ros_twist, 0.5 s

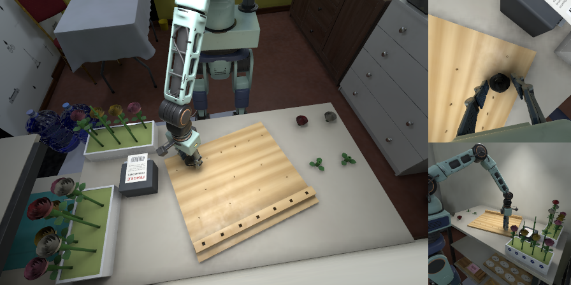R 548 -134 837, 0 0 -100, -57 -82 0, 62. Base. Camera 904 -18 1524, -53 -3 -85, 2 100 -5

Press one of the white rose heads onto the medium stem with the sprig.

twist: {linear: {x: -0.001, y: 0.000, z: -0.002}, angular: {x: 0.00, y: 0.00, z: 0.00}}
gripper: {position: 0.043}
cmd_vel: {linear: {x: 0.000, y: 0.000}, angular: {z: 0.000}}
